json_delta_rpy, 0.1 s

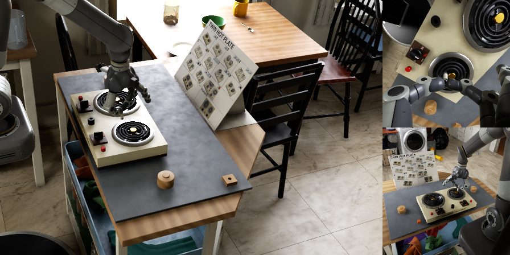R 467 -38 1030, 4 2 -100, 87 49 4, 3, tips 0 -16 158, 30 106 171, 0 10 160, -30 106 171. Base. Camera -41 -1405 2050, 40 70 -59, 89 -45 8

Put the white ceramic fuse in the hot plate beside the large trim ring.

{"arm": {"position": {"x": -15.4, "y": 17.5, "z": -2.1}, "grip": 0.00}}
